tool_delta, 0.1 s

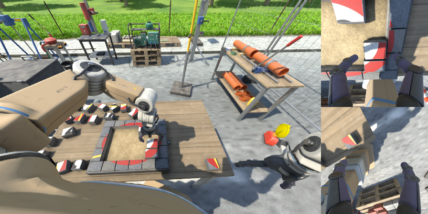R 379 477 90, 0 100 0, 88 0 -47, 126, tips 0 -74 146, 0 74 147. L -53 582 282, 0 100 1, 100 0 6, 85, tips 0 53 146, 0 -49 147. Base. Camera 1483, 0 73 68, 100 0 0

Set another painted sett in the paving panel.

R500500500t500500500i500500500 L501500480500500500508t500502500i500494499 B500500500
